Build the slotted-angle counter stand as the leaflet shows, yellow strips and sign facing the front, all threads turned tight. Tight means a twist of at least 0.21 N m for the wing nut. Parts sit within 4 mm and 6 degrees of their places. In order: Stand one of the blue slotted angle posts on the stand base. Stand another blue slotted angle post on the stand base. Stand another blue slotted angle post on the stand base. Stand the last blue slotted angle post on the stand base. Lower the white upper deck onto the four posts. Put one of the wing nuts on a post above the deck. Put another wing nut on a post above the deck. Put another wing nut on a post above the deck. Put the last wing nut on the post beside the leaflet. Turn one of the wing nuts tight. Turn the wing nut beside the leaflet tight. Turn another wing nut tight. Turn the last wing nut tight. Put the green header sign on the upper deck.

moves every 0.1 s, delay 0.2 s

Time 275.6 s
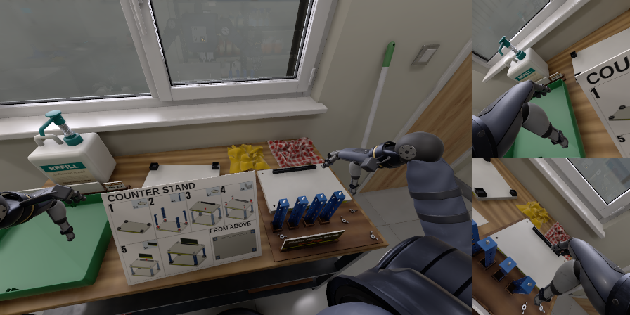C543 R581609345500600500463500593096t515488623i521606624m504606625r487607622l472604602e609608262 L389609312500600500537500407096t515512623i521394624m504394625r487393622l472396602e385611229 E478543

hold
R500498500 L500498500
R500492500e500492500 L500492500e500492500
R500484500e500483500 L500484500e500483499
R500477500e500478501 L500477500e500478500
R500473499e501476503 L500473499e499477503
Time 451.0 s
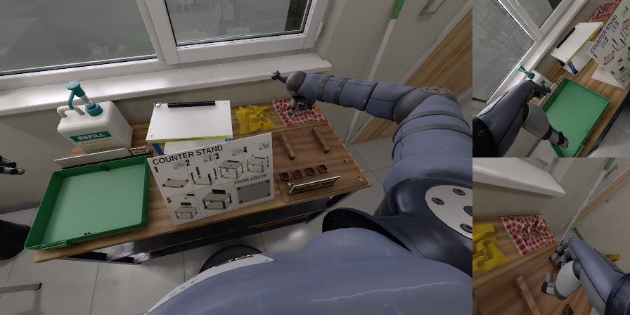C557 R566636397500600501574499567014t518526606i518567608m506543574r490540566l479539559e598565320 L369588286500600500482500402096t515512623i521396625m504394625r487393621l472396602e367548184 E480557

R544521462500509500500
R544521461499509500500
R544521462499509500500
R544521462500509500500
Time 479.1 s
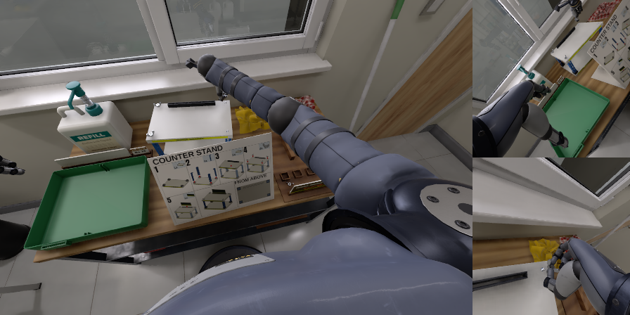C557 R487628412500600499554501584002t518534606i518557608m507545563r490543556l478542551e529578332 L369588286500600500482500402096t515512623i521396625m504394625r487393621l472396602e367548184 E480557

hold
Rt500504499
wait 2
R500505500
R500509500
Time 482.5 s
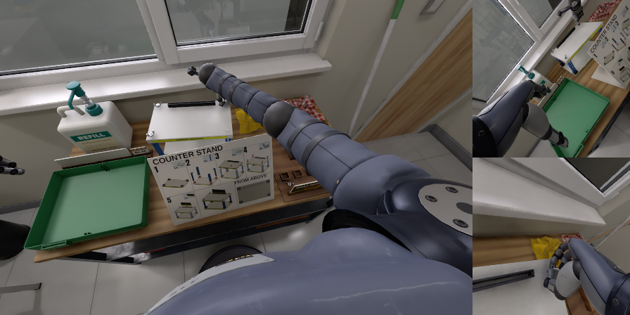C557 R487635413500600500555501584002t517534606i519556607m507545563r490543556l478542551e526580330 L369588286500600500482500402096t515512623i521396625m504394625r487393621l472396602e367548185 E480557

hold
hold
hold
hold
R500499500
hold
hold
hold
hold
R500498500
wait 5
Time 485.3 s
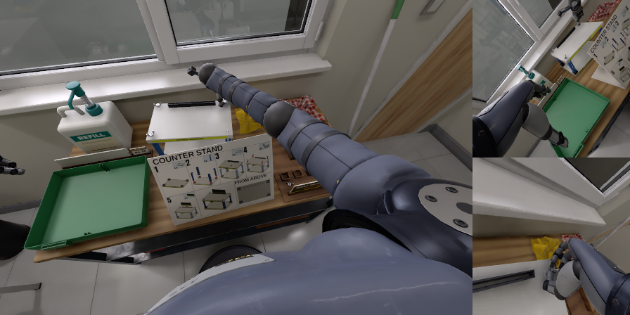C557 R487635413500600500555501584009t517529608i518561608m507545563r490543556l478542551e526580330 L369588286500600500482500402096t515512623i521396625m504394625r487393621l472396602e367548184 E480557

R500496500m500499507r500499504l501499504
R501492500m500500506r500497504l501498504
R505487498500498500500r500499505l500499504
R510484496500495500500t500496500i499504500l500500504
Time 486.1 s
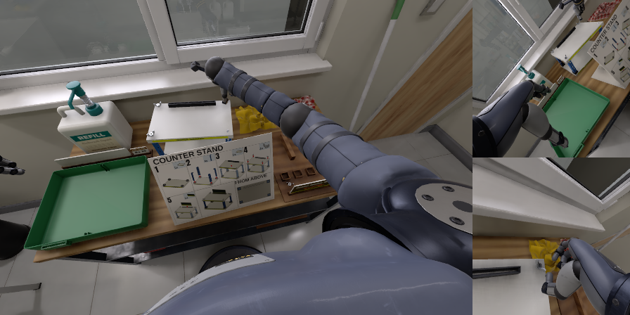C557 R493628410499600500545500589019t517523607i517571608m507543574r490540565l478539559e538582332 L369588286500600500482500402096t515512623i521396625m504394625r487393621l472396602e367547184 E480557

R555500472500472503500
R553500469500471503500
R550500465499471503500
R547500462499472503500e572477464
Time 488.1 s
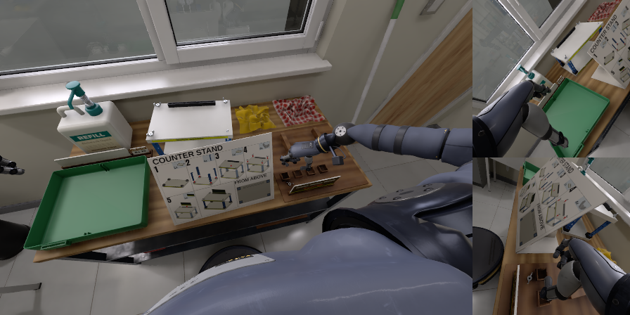C557 R555655337496599484404500527026t516518607i516576608m507543574r490540566l478539560e622562290 L369588286500600500482500402096t515512623i521396625m504394625r487393621l472396602e367548184 E480557

R501524496
R500520499
R500514500
R500509500
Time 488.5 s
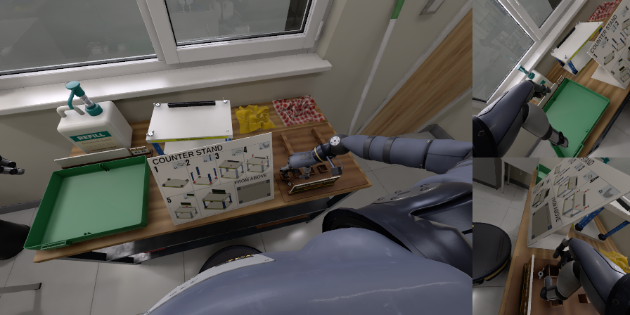C557 R556667333496598483402500519026t516518607i516576608m507543574r490540566l478539560e620572291 L369588286500600500482500402096t515512623i521396625m504394625r487393621l472396602e367548184 E480557

hold
R500501500
hold
hold
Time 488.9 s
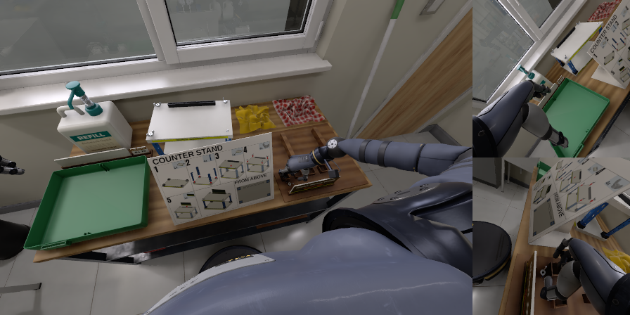C557 R556669333497598483402500519026t516518607i516576608m507543574r490540566l478539560e619574291 L369588286500600500482500402096t515512623i521396625m504394625r487393621l472396602e367548184 E480557

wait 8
R500503499503499500500
R500507499506499499500
R500512499509499498500
R500515498510498498500
R500517498509498499500
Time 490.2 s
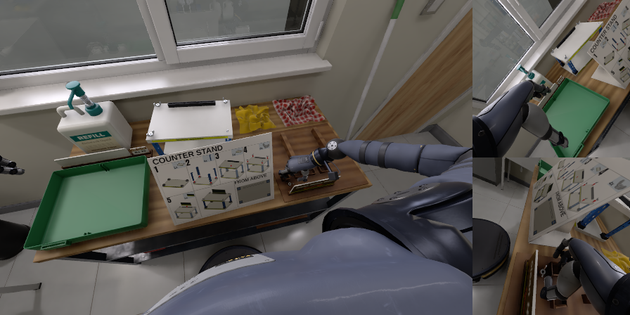C557 R556671333497599487402500518026t516518607i516576608m507543574r490540566l478539560e619574290 L369588286500600500482500402096t515512623i521396625m504394625r487393621l472396602e367548184 E480557

R500516499506499499500e498506499
R500513500504500499500e497505501
R500509500
R500505500500500500500
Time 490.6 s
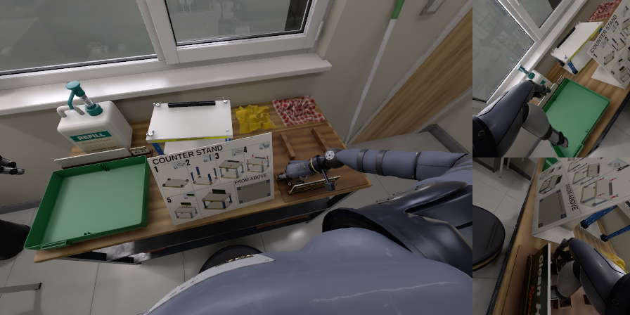C557 R556678333500600499401500516026t516518607i516576608m507543574r490540566l478539560e619576289 L369588287500600500482500402096t515512623i521396625m504394625r487393621l472396602e367548185 E480557

R500503500
hold
hold
Rt500504500i500496500
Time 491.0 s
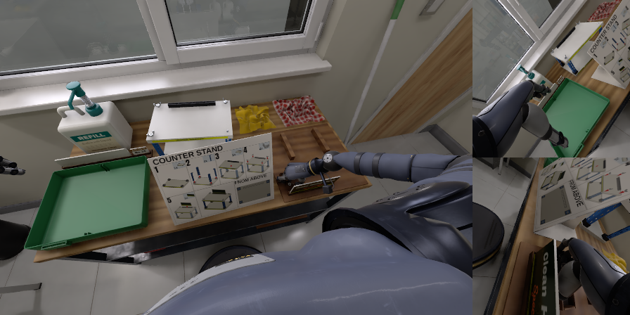C557 R556681333500600500401500516026t516518607i516576608m507543574r490540566l478539560e618578289 L369588286500600500482500402096t515512623i521396625m504394625r487393621l472396602e367548184 E480557

Rt500505500i500495500
Ri500495500
Ri500495500
Ri500495500
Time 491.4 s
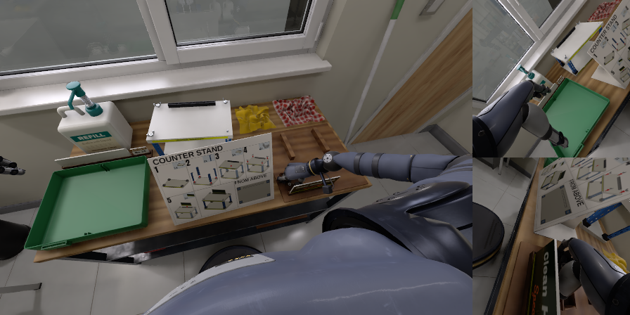C557 R556681333500600500401500516021t516522607i517572608m507543574r490540566l478539560e618578289 L369588286500600500482500402096t515512623i521396625m504394625r487393621l472396602e367548184 E480557

Ri501495500
Rt501502500i500499500
Rt500501499i500499499m500500499
Rt500504498i500497498m500500497r500500498l501500498
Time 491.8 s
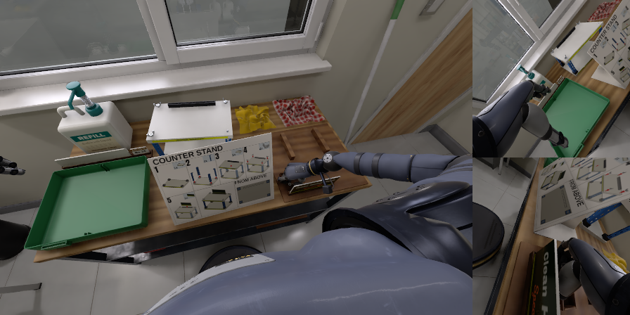C557 R556681333500600500401500516018t516522607i517567608m507543574r490540566l478539560e618578289 L369588286500600500482500402096t515512623i521396625m504394625r487393621l472396602e367548184 E480557

Rt500505498i501494497r500500497
Rm500500497l501500497
Rt500505499i501493498m500500497r500500497
Rm500500497r500500497l501500498
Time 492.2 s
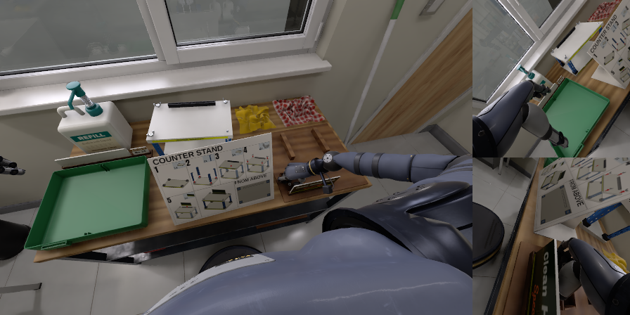C557 R557681333500600500401500516015t517525606i517567607m507543571r490540564l479539558e618578289 L369588286500600500482500402096t515512623i521396625m504394625r487393621l472396602e367548184 E480557

Rt500503499i500496499m500500497l500500498
Rt500502499i500498500m500500497r500500497l500500498
Rm500500497r500501498l500500498
Rm500501498l500501499
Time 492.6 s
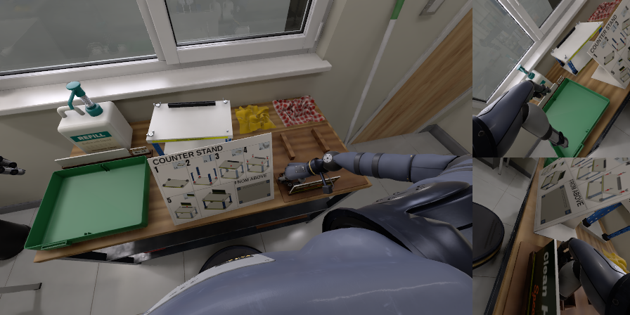C557 R556681333500600500401500516014t517525607i518565607m507544568r490540561l479540555e618578289 L369588286500600500482500402096t515512623i521396625m504394625r487393621l472396602e367548184 E480557

Rm500501500r500502499l500501499
R499501500
hold
R500501499
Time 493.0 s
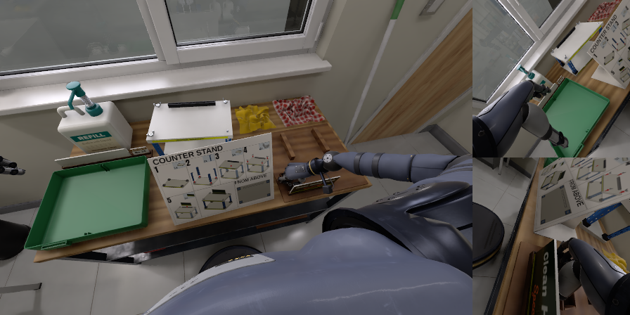C557 R556681333500600500401500516014t517525607i517566607m507544566r490541559l479540554e618578289 L369588286500600500482500402096t515512623i521396625m504394625r487393621l472396602e367548184 E480557

hold
Rt500502499i500497499r499500501
Rt500502500i500497500
Rt500503501i500497501m500499508r500499507l500499506
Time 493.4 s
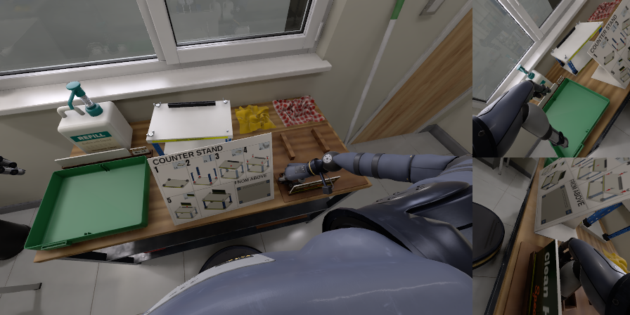C557 R556681333500600500401500516012t517527606i518564607m507545566r490542559l479540553e618578289 L369588286500600500482500402096t515512623i521396625m504394625r487393621l472396602e367548184 E480557

R500497500t500504501i500497501
R500493500t501504501i500501501
R500486501t501504500
R499478503t501504500
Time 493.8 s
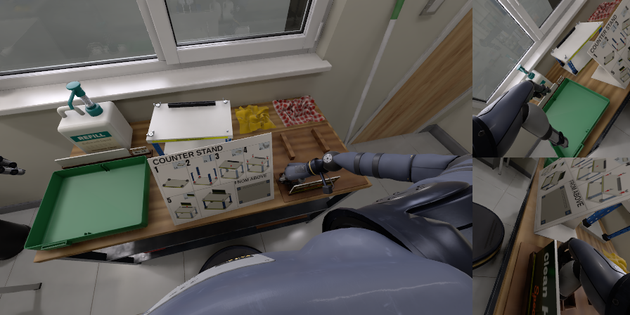C557 R556680333500600500401500516006t517531607i518560608m507543574r490541565l478539559e618577289 L369588286500600500482500402096t515512623i521396625m504394625r487393621l472396602e367548184 E480557

R498469508
R498476508t500503500
Rt500503500
R500499500
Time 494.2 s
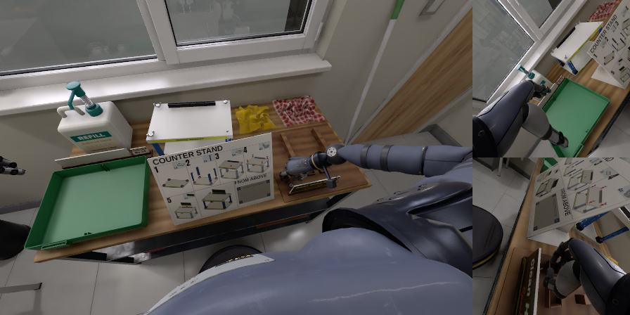C557 R556670335500600501401500516003t518535607i518562608m507544574r490541566l478539559e620572290 L369588286500600500482500402096t515512623i521396625m504394625r487393621l472396602e367548185 E480557

hold
hold
Rt500501500
Rt500501500
Rt500502500
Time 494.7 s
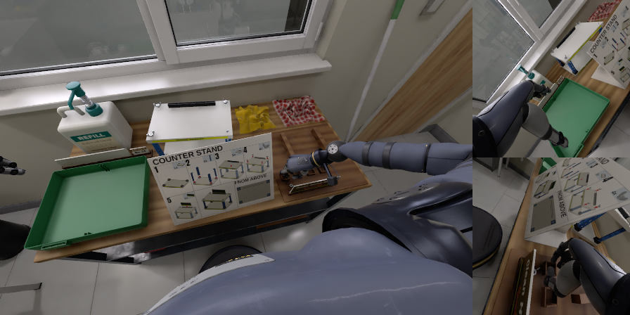C557 R556669336500600500401500516001t518537607i518562608m507544574r490541566l478539559e621570290 L369588286500600500482500402096t515512623i521396625m504394625r487393621l472396602e367548184 E480557

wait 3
R500500500500497500500t500497500
R500501499500493500500t499487500i499505500
R500502499500487500500
R501503498500481500500
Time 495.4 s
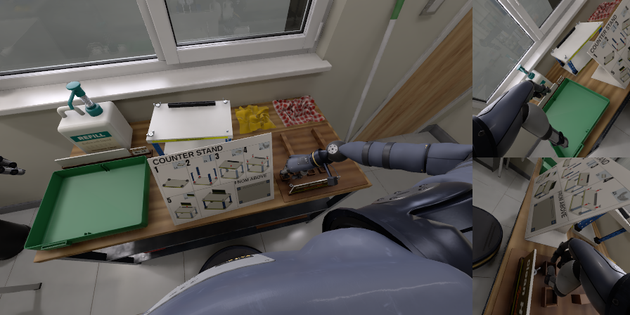C557 R556669336500600500401500513000t518538607i518562608m507544574r490541566l478539559e620571290 L369588286500600500482500402096t515512623i521396625m504394625r487393621l472396602e367548185 E480557

R502503497500476500500
R502503497500474500500
R501503497500475500500
R501503497500479500500
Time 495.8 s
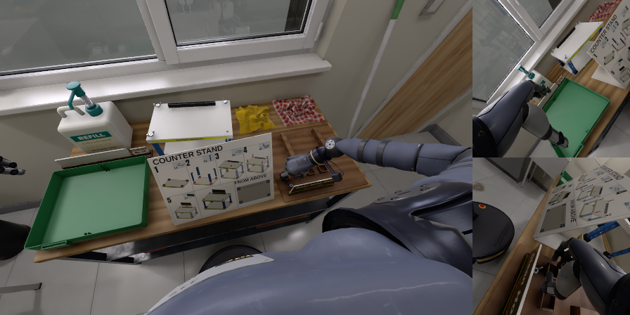C557 R556671334500600500401500484014t517526607i517567608m507544574r490541566l478539559e617576292 L369588286500600500482500402096t515512623i521396625m504394625r487393621l472396602e367548184 E480557

R501502497499485500500
R500501499499490500500
hold
R500500500
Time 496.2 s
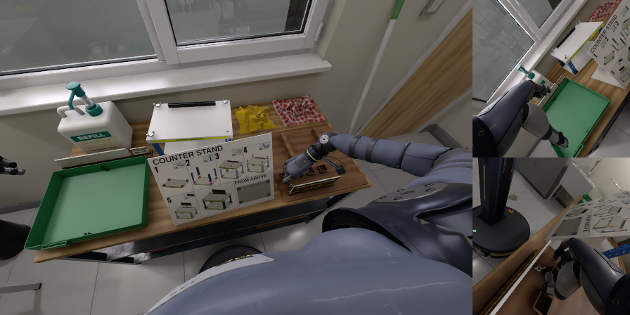C557 R557671333500600500409500459014t517526607i517567608m507544574r490541566l478539559e615580294 L369588286500600500482500402096t515512623i521396625m504394625r487393621l472396602e367548184 E480557

hold
hold
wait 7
R501503499
R501506498
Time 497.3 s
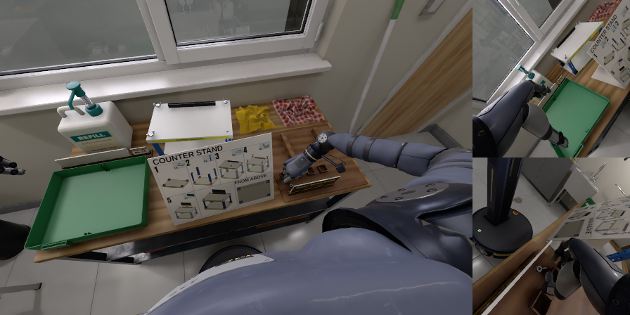C557 R557672333500600500411500455014t517526607i517567608m507544574r490541566l478539559e614580294 L369588286500600500482500402096t515512623i521396625m504394625r487393621l472396602e367548184 E480557

R501511497
R501515496501501499500
R502517496
R502517497500501500500
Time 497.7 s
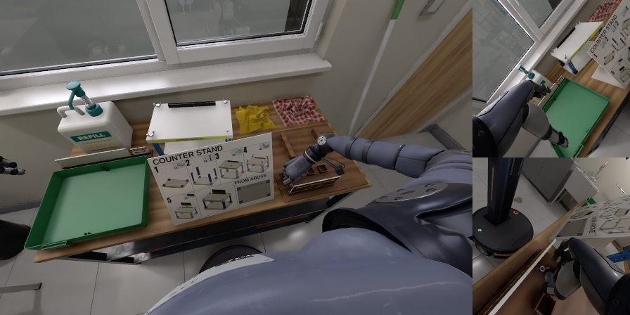C557 R557675332500600500411500455014t517526607i517567608m507544574r490541566l478539559e614582294 L369588286500600500482500402096t515512623i521396625m504394625r487393621l472396602e367548184 E480557

R500514499500501500500
R500510500
R500506500
hold
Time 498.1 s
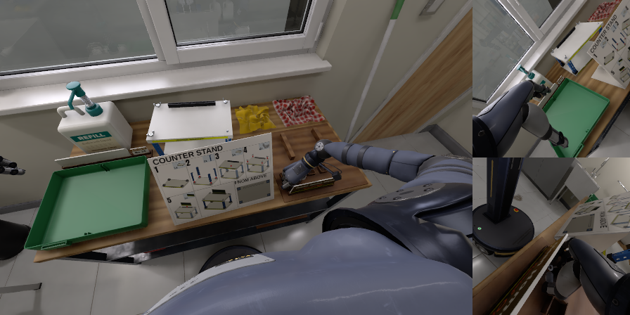C557 R557682331500600500410500457014t517526607i517567608m507544574r490541566l478539559e612586294 L369588286500600500482500402096t515512623i521396625m504394625r487393621l472396602e367548184 E480557

R500501500
Rt500504500i500496500
Rt501505500i501495500
R501501500i501495500
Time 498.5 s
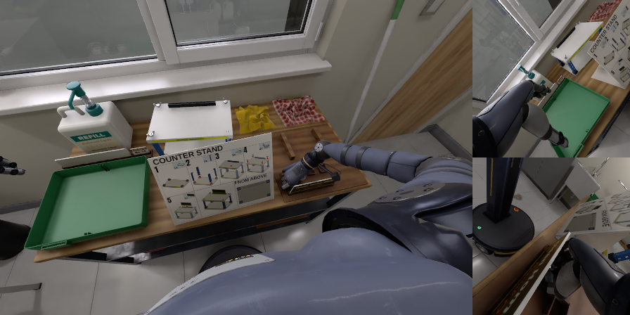C557 R557683331500600500410501457013t517527607i517567608m507544574r490541566l478539559e612587294 L369588287500600500482500402096t515512623i521396625m504394625r487393621l472396602e367548185 E480557

Rt500503500i500495500
Ri501495500
Rt500502500i501495500
Rt500502500i501495500
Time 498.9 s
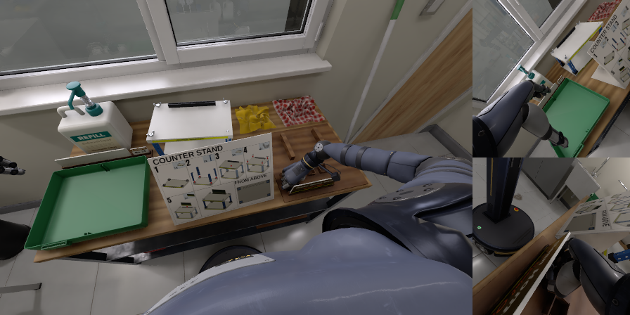C557 R558683331500600500410501457005t518532607i518560608m507543574r490541566l478539559e612587294 L369588286500600500482500402096t515512623i521396625m504394625r487393621l472396602e367548185 E480557

Rt500499500i500495500
Rt500501499i500498499
Rt500504497i500497497m500500498r500500498l501500498
Rt501507496i501496496m500500497r500500497
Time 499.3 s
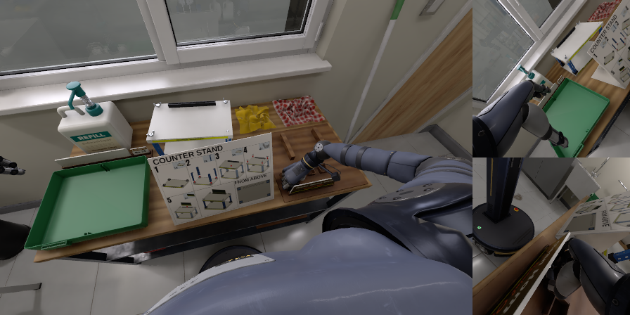C557 R557683331500600500410501457003t517531607i519557608m507543574r490541566l478539559e612587294 L369588286500600500482500402096t515512623i521396625m504394625r487393621l472396602e367548185 E480557

Rm500500497l501500497
Rt501505498i501493498m500500497r500500497
Ri501493498m500500497r500500497l500500498
Rt500505498m500500497l500500498
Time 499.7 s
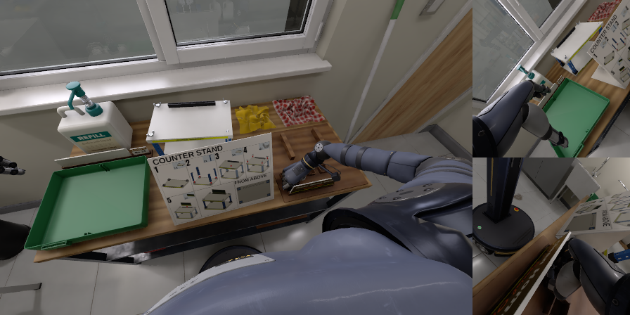C557 R558683331500600500410501457002t518534606i519558607m507544571r490541563l479540557e612587294 L369588286500600500482500402096t515512623i521396625m504394625r487393621l472396602e367548184 E480557

Rm500500497r500500497l500500498
hold
Rm500500497r500501497l500501498
R500498500
